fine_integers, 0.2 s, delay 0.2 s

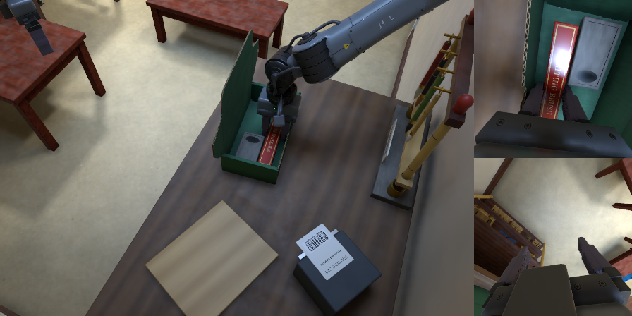R 598 -135 168, 0 0 -100, 0 -100 0, 94. L 203 345 19, 7 6 -100, 63 -78 0, 38. Base. Camera 590 760 760, -30 -46 -84, -84 55 0
59825,-13514,16818,31413,0,6,9400,20264,34474,1859,-29269,-10346,-1332,3787,0,0,0

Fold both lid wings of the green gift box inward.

59735,-14181,17106,31390,-1232,2,5400,20202,34381,3181,-29278,-10350,-1366,3786,-8,2,1
